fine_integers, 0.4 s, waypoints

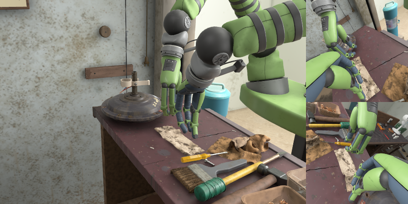R 646 10 61, -12 -12 -99, 71 69 -17, 18, tips 15 25 146, 23 58 144, 7 58 144. L 677 160 65, 0 9 -100, 4 100 9, 21, tips 14 -23 146, 23 -59 144, 6 -59 144. Camera 1099 760 430, -43 -82 -37, -89 45 2
64571,971,6062,-11961,-28220,2421,1847,1465,2474,14646,2298,5818,14368,652,5823,14404,67683,16033,6494,598,31371,1344,2057,1449,-2341,14649,2337,-5894,14363,598,-5901,14355

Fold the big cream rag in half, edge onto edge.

66639,2821,1682,-11954,-28204,2454,1835,1473,2507,14634,2296,5824,14366,649,5830,14401,67683,16015,6493,598,31373,1349,2077,1453,-2279,14640,2341,-5863,14392,595,-5908,14351
